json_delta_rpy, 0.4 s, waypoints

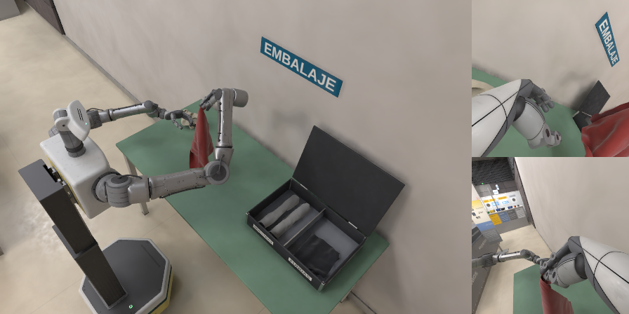R 654 -76 517, -53 46 -71, 65 76 0, 0, tips 18 50 134, 30 54 136, 6 54 137, -11 51 132. L 697 162 205, -9 -97 -21, -100 9 0, 50, tips 13 -18 134, 24 -84 136, 6 -84 136, -11 -84 131. Base. Camera -152 -1105 1603, 47 47 -75, 72 -69 2

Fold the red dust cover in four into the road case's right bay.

{"right": {"position": {"x": -7.0, "y": 3.5, "z": 0.6}, "rotation": {"roll": 0.1, "pitch": 0.1, "yaw": 10.6}, "thumb": {"thumb_x": 3.1, "thumb_y": 25.9, "thumb_z": -12.7}, "index": {"index_x": -9.1, "index_y": -15.9, "index_z": -7.1}, "middle": {"middle_x": -0.3, "middle_y": -10.7, "middle_z": -6.1}}, "left": {"position": {"x": 0.0, "y": 0.1, "z": 0.0}, "thumb": {"thumb_x": 0.4, "thumb_y": 0.3, "thumb_z": 0.0}, "ring": {"ring_x": 0.0, "ring_y": -0.1, "ring_z": 0.0}}}
